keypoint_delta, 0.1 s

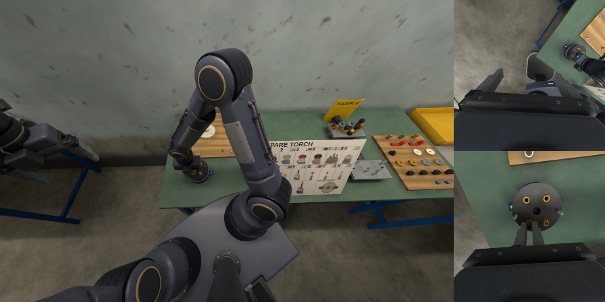R -166 674 288, 0 100 0, 100 0 3, 11. L -408 356 165, 0 100 0, 85 0 52, 110. Base. Head -32 59. Camera 765, 0 86 52, 100 0 0

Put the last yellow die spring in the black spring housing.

R499506499511499501489499501 L500500500500500500500500500 B500500500 E500500
